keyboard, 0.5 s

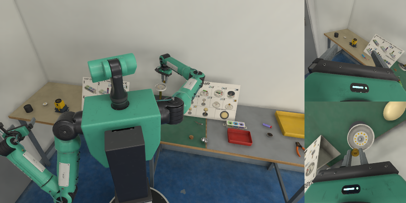R 91 895 1394, 0 100 0, -79 0 61, 24. L -747 770 779, -24 21 95, 94 -19 28, 110. Base. Camera 1945, -1 62 78, 100 2 0

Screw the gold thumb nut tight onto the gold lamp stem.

R> a25 f7 s3 x24
